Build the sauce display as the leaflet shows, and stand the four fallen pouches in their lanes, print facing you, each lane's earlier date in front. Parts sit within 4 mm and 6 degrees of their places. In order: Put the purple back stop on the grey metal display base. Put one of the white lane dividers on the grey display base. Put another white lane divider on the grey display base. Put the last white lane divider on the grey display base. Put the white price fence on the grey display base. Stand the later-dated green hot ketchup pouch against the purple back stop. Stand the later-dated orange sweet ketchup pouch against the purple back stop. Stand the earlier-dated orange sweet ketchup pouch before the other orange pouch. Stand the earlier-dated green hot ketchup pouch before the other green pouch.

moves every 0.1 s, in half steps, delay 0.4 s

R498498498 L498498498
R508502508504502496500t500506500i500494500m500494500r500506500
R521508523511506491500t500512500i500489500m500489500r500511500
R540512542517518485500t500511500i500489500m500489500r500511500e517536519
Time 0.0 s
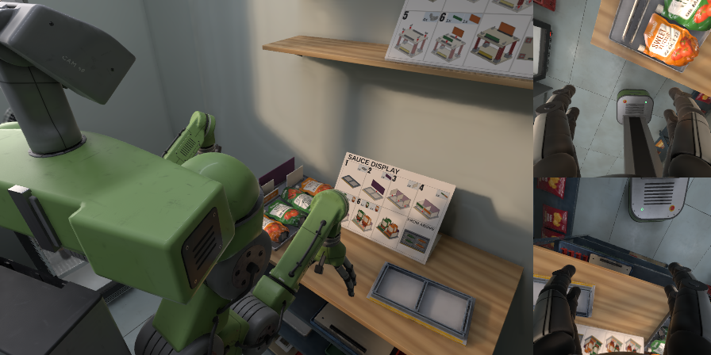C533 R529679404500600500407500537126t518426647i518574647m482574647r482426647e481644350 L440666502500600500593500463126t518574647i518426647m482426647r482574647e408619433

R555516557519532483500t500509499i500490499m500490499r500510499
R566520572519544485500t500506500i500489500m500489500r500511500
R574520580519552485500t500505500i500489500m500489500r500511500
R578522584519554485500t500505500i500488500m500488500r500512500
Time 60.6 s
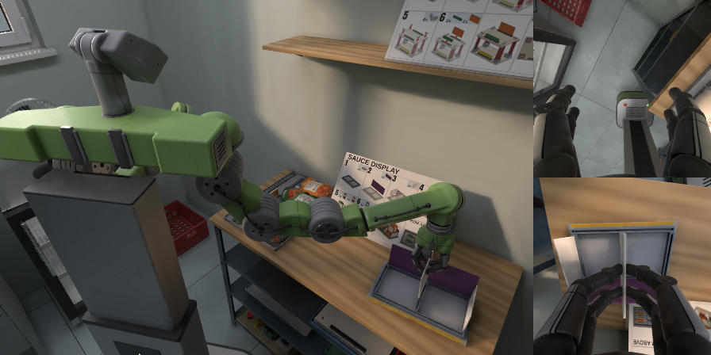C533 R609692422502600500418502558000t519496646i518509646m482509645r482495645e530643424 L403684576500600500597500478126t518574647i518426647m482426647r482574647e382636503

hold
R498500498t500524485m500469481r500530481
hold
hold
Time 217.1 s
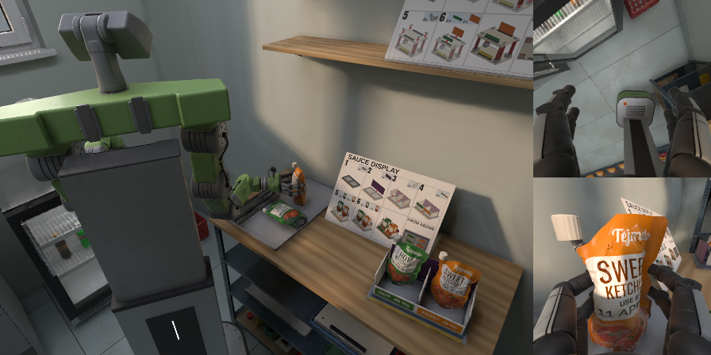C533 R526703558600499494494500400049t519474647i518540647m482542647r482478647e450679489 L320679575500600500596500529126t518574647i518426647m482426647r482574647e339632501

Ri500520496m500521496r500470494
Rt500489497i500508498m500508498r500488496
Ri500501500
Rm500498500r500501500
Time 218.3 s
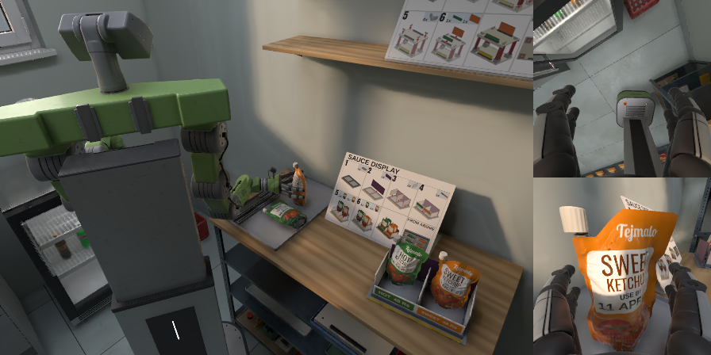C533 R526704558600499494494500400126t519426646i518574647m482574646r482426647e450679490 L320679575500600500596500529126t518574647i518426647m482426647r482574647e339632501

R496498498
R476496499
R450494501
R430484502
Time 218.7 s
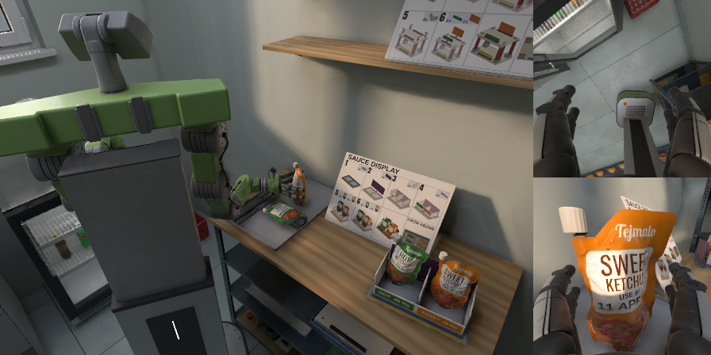C533 R526704558600499494494500400126t519426646i518574647m482574646r482426647e450679490 L320679575500600500596500529126t518574647i518426647m482426647r482574647e339632501

R422474502
R436464501
R460464498
R482474499
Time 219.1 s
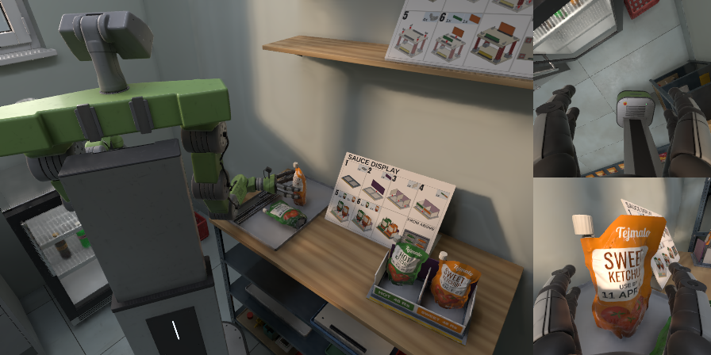C533 R519703558600499495495500400126t519426646i518574647m482574646r482426647e449679489 L321679575500600500596500529126t518574647i518426647m482426647r482574647e339632501

hold
hold
hold
hold
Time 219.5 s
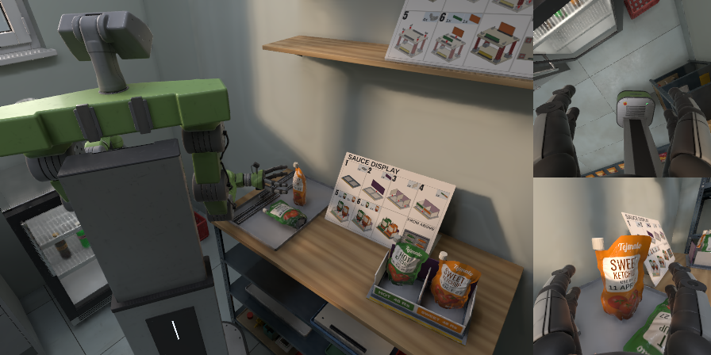C533 R508697558600500495495500400126t519426646i518574647m482574646r482426647e447678487 L320679575500600500596500529126t518574647i518426647m482426647r482574647e339632501

hold
R481496513502500502500t500506500i500494500m500494500r500506500
R464494530506502506500t500512500i500489500m500488500r500511500
R450492545511510519500t500512500i500489499m500488500r500512500
R441492553516516531500t500509500i500490499m500488500r500511500
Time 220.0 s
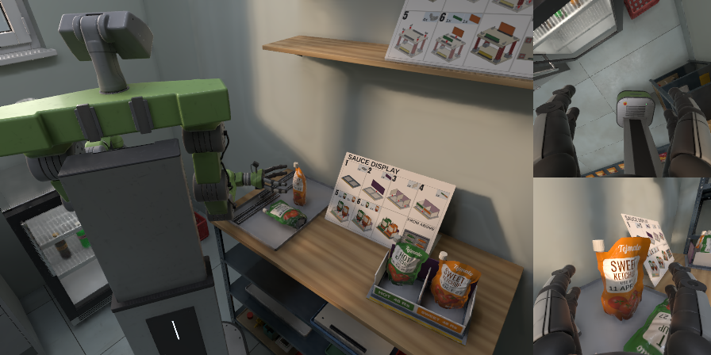C533 R508696559600499494494500400126t519426646i518574647m482574646r482426647e447678487 L320679575500600500596500529126t518574647i518426647m482426647r482574647e339632501

R437490557522518539500t500506500i500490500m500488500r500511500
R437490555524518543500t500504500i500488500m500488500r500511500
R439488553526518545500t500505500i500488500m500488500r500511500
R443488549528518545500t500506500i500489500m500488500r500511500
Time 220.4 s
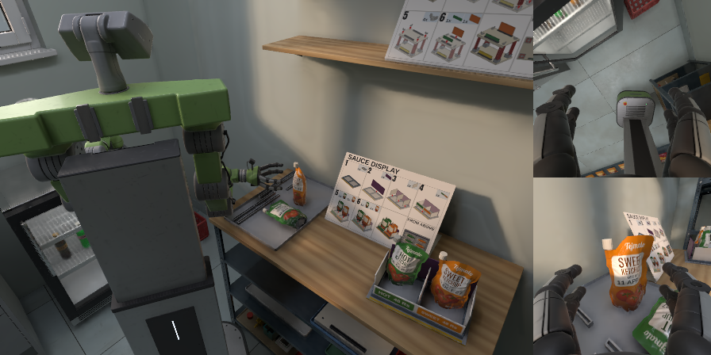C533 R501696564600505492491503400110t519437647i518564647m482563647r482437647e445677494 L320679574500600500596500529126t518574647i518426647m482426647r482574647e339632501

R445488547530518546500t500508500i500488500m500488500r500511500
R447490547532518546500t500509500i500488500m500488500r500511500
R445490549530518546500t500509500i500490500m500495500r500510500
R445490549528518545500t500509500i500495500m500495500r500505500
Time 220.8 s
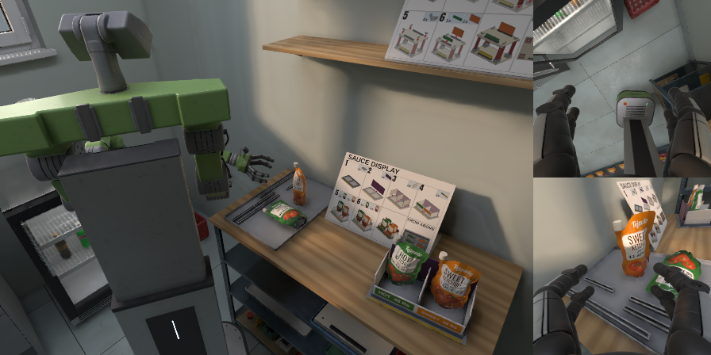C533 R488695576592536482476515404090t519444647i518550647m482549647r482450647e442669510 L320679575500600500596500529126t518574647i518426647m482426647r482574647e339632501

R443490549528516545500t500509500i500497500r500504500
R443492551528516545500t500500499i500498500m500498500
R441492551524516547500t500504500i500491499m500492499r500509499e510472541
R441490551521518549500i500499500m500499500r500501500e512468537
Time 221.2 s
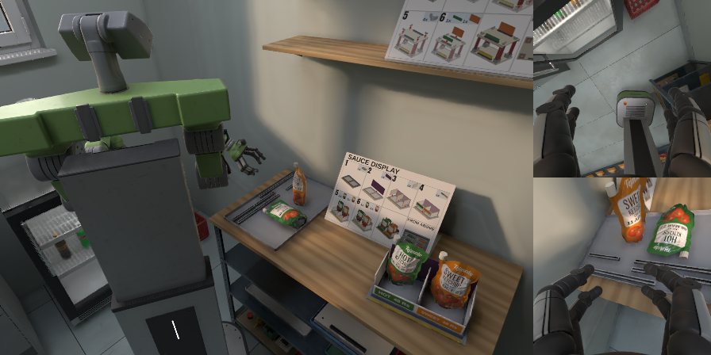C533 R475694587573567483457524413066t519455647i518537647m482536647r482462647e440661521 L320679575500600500596500529126t518574647i518426647m482426647r482574647e339632501

R439490553519518549500t500505500m500501500r500499500
R439492555519518549500t500503500i500504500
R439494555516518543500
R439494553512516537500
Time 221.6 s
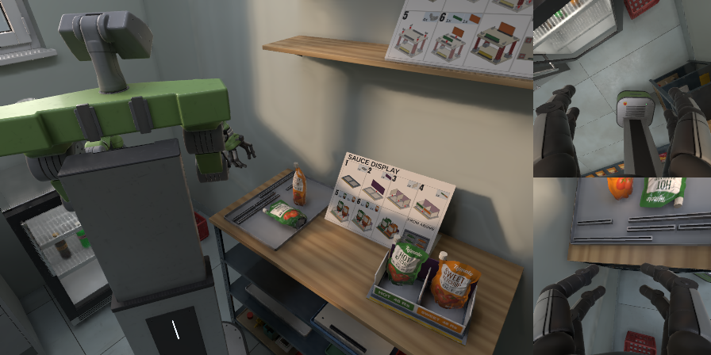C533 R462694598545589490440521423056t519460646i518533647m482533647r482467647e441655530 L320679575500600500596500529126t518574647i518426647m482426647r482574647e339632501

R448494543509510524500
R462496530505506512500
R479498515
R492498504502500502500
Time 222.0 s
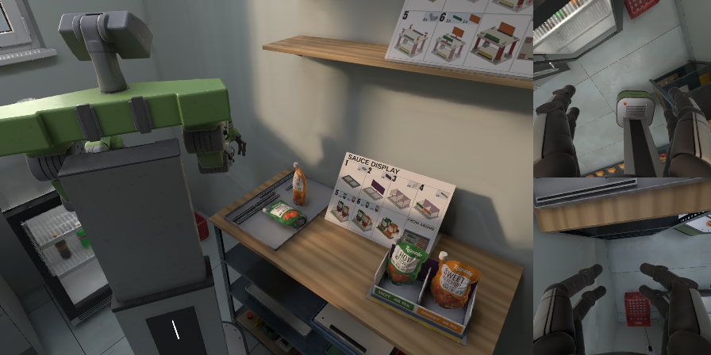C533 R448693610512599497425507434052t519466647i518534647m482533646r482467647e444651537 L320679575500600500596500529126t518574647i518426647m482426647r482574647e339632501

hold
hold
hold
hold
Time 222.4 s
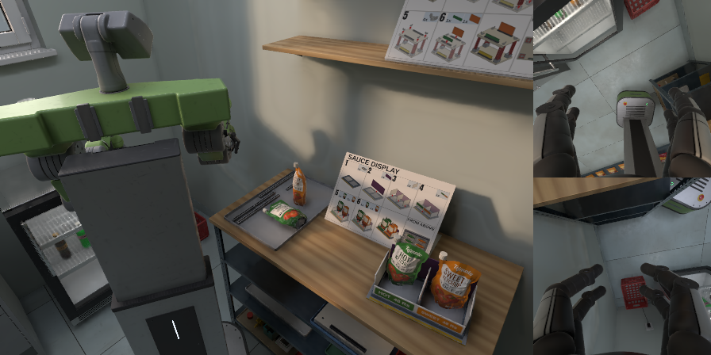C533 R439692618501600500421500439052t519466647i518534646m482534646r482467647e443646543 L320679575500600500596500529126t518574647i518426647m482426647r482574647e339632501

R502498496
hold
hold
R500498496
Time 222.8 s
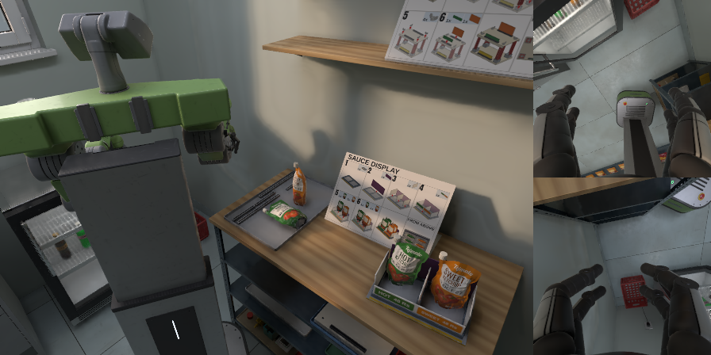C533 R439692618500600500421500438052t519466647i518534646m482534646r482467647e443646543 L320679575500600500596500529126t518574647i518426647m482426647r482574647e339632501

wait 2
R500494496 L500494496
R500480496e500478504 L500482496e498482504
R500462498e500460504 L500464498e498464504
R500448498e498450506 L498450498e498452506
R500446494e498452506 L500448496e498452506
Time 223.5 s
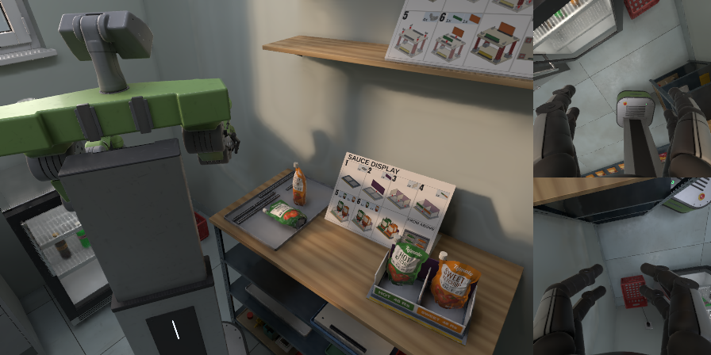C533 R439692618500600500421500438052t519466647i518534646m482534646r482467647e443647542 L320679575500600500596500529126t518574647i518426647m482426647r482574647e339632501

R500450494e498452504 L500450496e498454506
R500454496e498452504 L500452496e498454506
R498460498e498454504 L498460498e498458504
R498474498e498464502 L498476498e498472504
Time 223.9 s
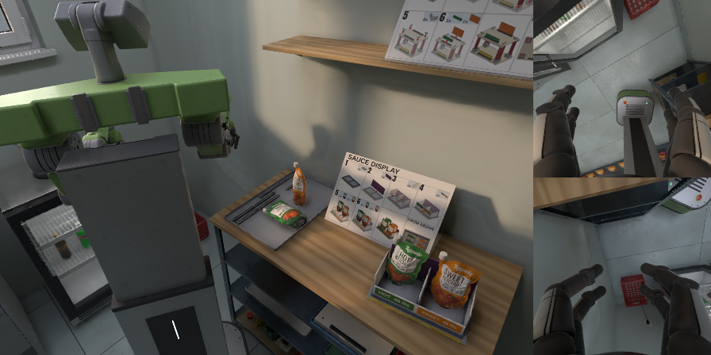C533 R439684618500600500421500438052t519466647i518534646m482534646r482467647e443640543 L320671575500600500596500529126t518574647i518426647m482426647r482574647e339625501

R500490496
hold
hold
hold
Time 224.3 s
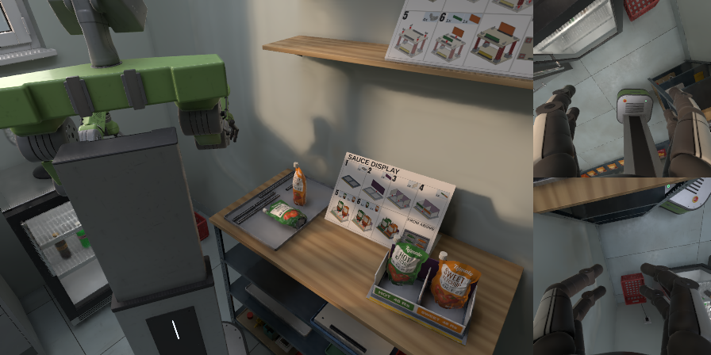C533 R439675618500600500421500438052t519466647i518534646m482534646r482467647e443631543 L320662575500600500596500529126t518574647i518426647m482426647r482574647e339616501

hold
B497499496
B489495484
B478491468
B467487452
